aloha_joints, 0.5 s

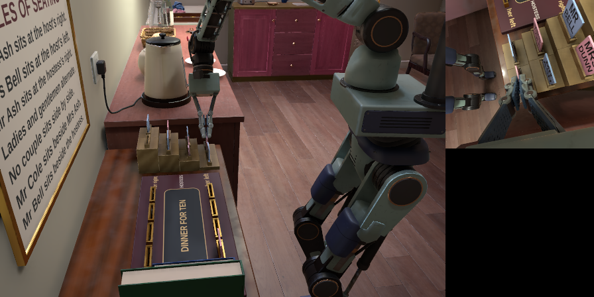R joints 3 58 -31 97 -123 -67 -164, 475 -81 -15, -7 50 -86, 99 14 0, 2. Torso joints 408. Base. Camera 400 979 483, 2 -89 -46, -100 -3 1
[0.050, 1.016, -0.534, 1.686, -2.142, -1.163, -2.867, 0.02, 0.408, 0.000, 0.000, 0.000]

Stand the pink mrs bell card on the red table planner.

[-0.051, 0.856, -0.563, 1.753, -2.197, -1.198, -2.747, 0.00, 0.408, 0.000, 0.000, 0.000]
